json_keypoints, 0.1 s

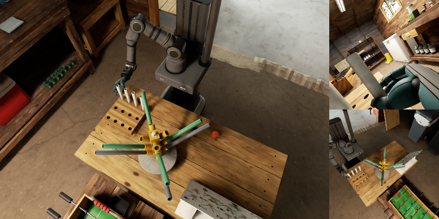R 410 -212 821, 70 69 -17, 70 -71 0, 17, tips 14 26 106, 19 55 106, 3 55 107. Base. Camera 921 433 1918, -42 -27 -87, -49 87 -3
{"arm": {"points": [326.3, -295.7, 842.1, 397.3, -199.5, 821.2, 423.1, -225.5, 821.2], "thumb": [13.7, 26.0, 105.8], "index": [18.9, 55.1, 106.3], "middle": [3.1, 55.5, 106.9]}, "base": [0.0, 0.0, 0.000]}

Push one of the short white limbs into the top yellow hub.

{"arm": {"points": [326.3, -295.6, 842.3, 402.8, -205.0, 821.2, 417.6, -219.9, 821.2], "thumb": [14.7, 43.0, 101.8], "index": [16.9, 39.1, 101.3], "middle": [3.0, 43.5, 103.9]}, "base": [0.0, -0.1, 0.000]}
